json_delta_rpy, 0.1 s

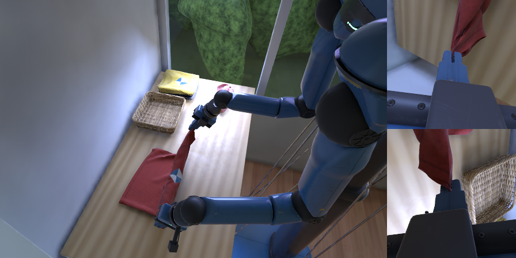R 469 -151 158, 52 8 -85, 85 5 52, 4. L 445 299 158, 53 -2 -85, -85 -4 -53, 2. Base. Camera 256 602 1036, 18 -64 -75, -95 -30 3

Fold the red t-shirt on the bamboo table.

{"right": {"position": {"x": -9.9, "y": -0.2, "z": -11.1}, "rotation": {"roll": -0.4, "pitch": 1.5, "yaw": -0.2}, "grip": 0.00}, "left": {"position": {"x": -10.1, "y": -0.5, "z": -11.2}, "rotation": {"roll": 0.0, "pitch": 1.3, "yaw": 0.2}, "grip": 0.02}}
